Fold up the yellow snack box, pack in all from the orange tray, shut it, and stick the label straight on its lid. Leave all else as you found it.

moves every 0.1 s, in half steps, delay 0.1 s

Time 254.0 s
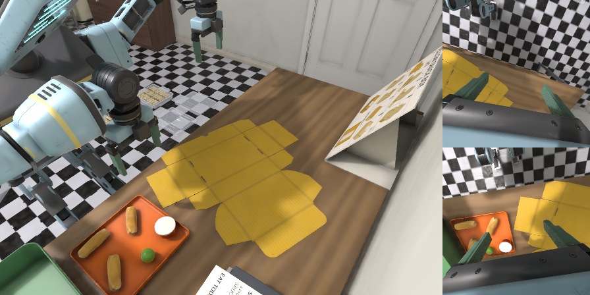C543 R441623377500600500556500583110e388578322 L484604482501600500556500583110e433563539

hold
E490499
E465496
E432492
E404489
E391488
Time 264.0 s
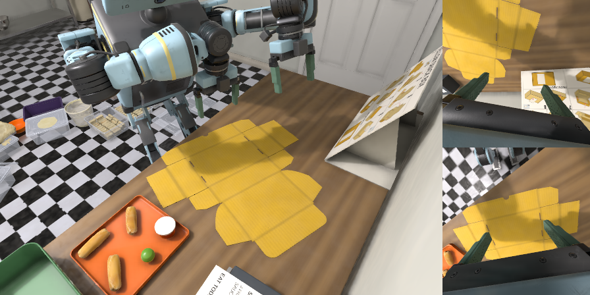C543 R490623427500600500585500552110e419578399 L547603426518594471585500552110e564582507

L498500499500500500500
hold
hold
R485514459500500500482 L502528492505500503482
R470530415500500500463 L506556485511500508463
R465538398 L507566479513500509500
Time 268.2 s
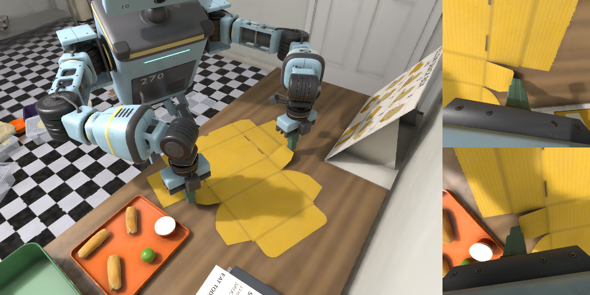C543 R471651364500600500585500553000e398597388 L548651411500600500585500553000e556602487

R491540495 L507540504
R504512502501500498500 L496512498499500502500
R509486505506500489500 L491486495493500510500
R511472506512500481500 L489472494488500519500
R519464512514500478500 L483464489486500522500e510492514
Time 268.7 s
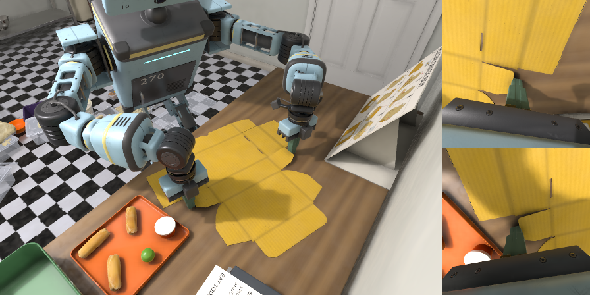C543 R471654364505600503585494553000e396599388 L548654411495600497585506553000e557605489

R527464517514500478500 L474462484486500522500
R537466524509500487500 L462464478492500516500
R548474529 L452474471
R551486531499500502500 L451486468502500496500
R550496530495500504500 L452496471504500493500
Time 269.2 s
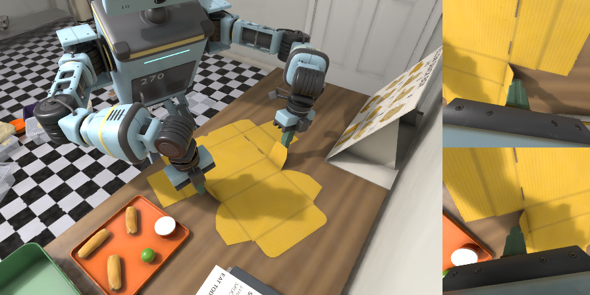C543 R481645370516598510583480552000e399598388 L538645405483598490583520552000e555603486

R544508528 L454508471
R539520525499500502500 L459520474
R531532518 L469532482
R524538515 L478538486e489512487
R515538510 L485538490
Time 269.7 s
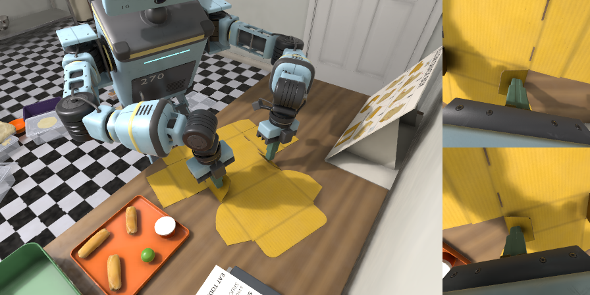C543 R491650376514599509584483552000e408599391 L528650399485598491583518552000e550604480

R509534505 L489534494
R505520503 L495522497
R498502499 L502502501501500498500
R481470488497500505500e493474496 L519470512505500496500
R457436478494500511500e474452493 L539436529507500490500
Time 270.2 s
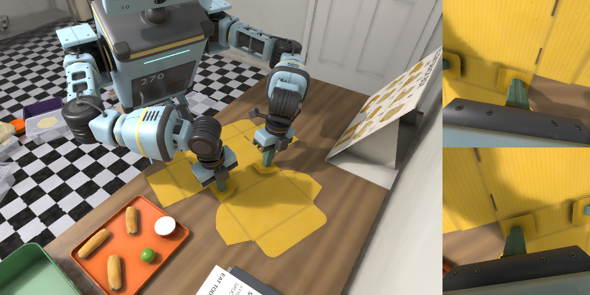C543 R491655377514599509584484552000e409602392 L527654398486599492584516552000e548606478

R433434485492500511500 L544434554506500488500
R414460500494500512500 L538460578506500488500
R412486526495500509500 L517486592506500492500
R414502552496500507500 L493502600505500494500e547498574
R414506566497500505500 L479508606505502496500e541498573
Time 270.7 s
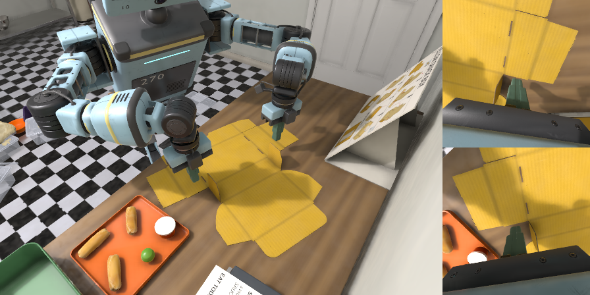C543 R471644378505600502585495553000e395593388 L535643417496600497584505553000e558600490

R415506568499500506500 L478506608505502496500
R417510569499500506500 L477510605504500497500
R418516570500500504500 L475516604504500497500
R426526572501500503500 L469524599
R438536571e453512505 L464534587e513510552
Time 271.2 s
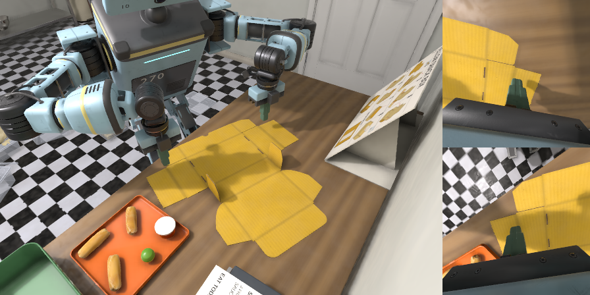C543 R446648399501600499585500553000e370594387 L528647449500600499585500553000e568602514

R464540547 L475540552
R489538517 L491538518
R499534502 L499534502
R500526500 L498528499
R500514500
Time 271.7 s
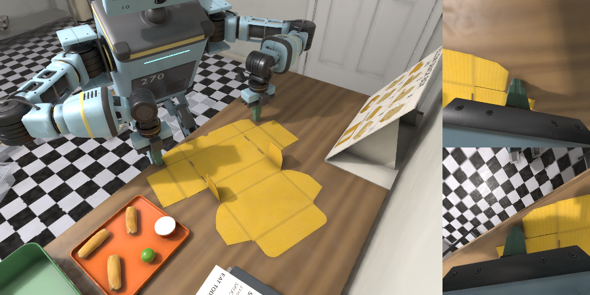C543 R442656405500600500585500553000e366598387 L524656455500600500585500553000e569605518

L500506500
hold
hold
R508504506 L489504494
R515504510 L482502491502498501500
R513502509 L486502493
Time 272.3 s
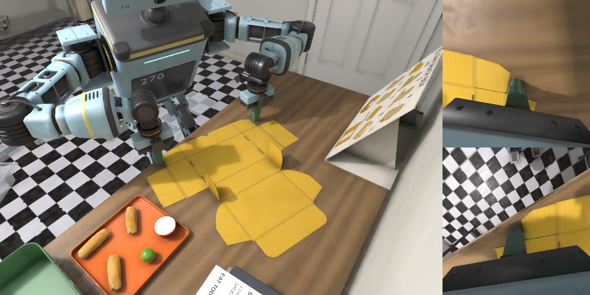C543 R443657405500600500585500552000e367598387 L523657455500600500585500553000e569606517

R507500504500498500500 L495500497
R505486503 L496486498
R507472504 L496470498
R511464506 L492462494
R511468506 L492470494
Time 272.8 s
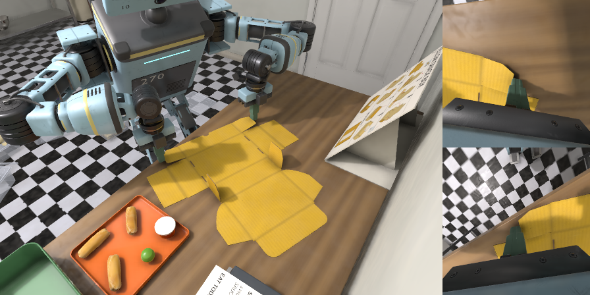C543 R444653406499600500585501553000e369597387 L522653454500600500584500554000e568605515

R498506499 L502508501
R486544493e481516501 L512542506
R491538495 L507538504
R504510500501500498500 L496512498499500502500
R509486505506500489500 L491488495493500510500e502492513
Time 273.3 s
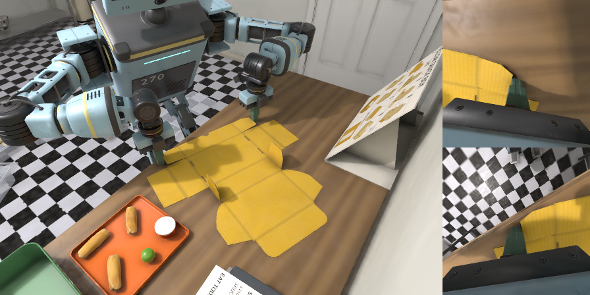C543 R443657406500600500585500553000e368598387 L522657454499600500585500553000e569606516

R510472507512500481500 L492472494488500519500
R517464511515500476500 L483462489486500522500
R526462516514500478500 L474462484486500522500
R537466524509500487500 L462466478491500513500
R548472529 L454474472
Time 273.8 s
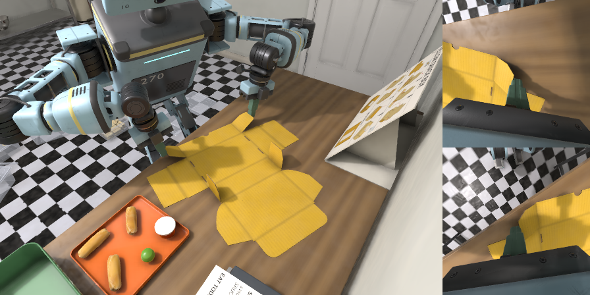C543 R449647409517598511583480552000e364597388 L517647451483598489583520552000e569605519

R551484529499500502500 L451484468501500498500
R550496530495500504500 L452496471503500495500
R546510528 L456510472e480496442
R539520525499500502500e548500498 L459520474501500498500
R531530518 L467530481
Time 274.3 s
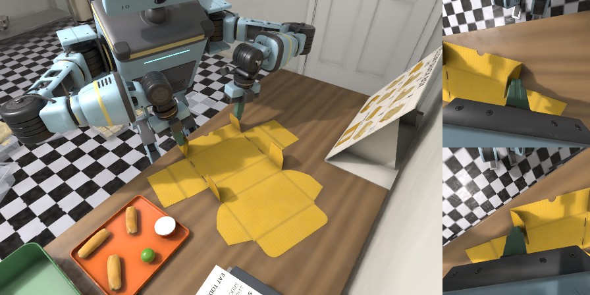C543 R461647416515598509584483552000e378596386 L505647444485598491583518553000e566603506

R524536515 L478536486
R515540510 L486540493
R508536506 L489534494
R504520502 L495520497
R500502500 L500502500
